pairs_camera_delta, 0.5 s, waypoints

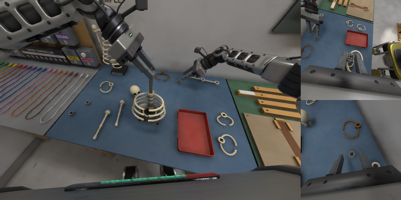R 213 -154 627, -61 30 74, 33 -75 57, 46. L 0 -95 320, 63 57 53, -21 78 -59, 25. Base. Head -4 53. Camera 469, 0 -60 -80

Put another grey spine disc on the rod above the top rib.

R: position x=+0 y=+0 z=+0 | L: position x=+0 y=+48 z=+64 grip=-24 | base forward=+0 left=+0 turn_left=+0.0 | head pan=+0.0 tilt=-0.1
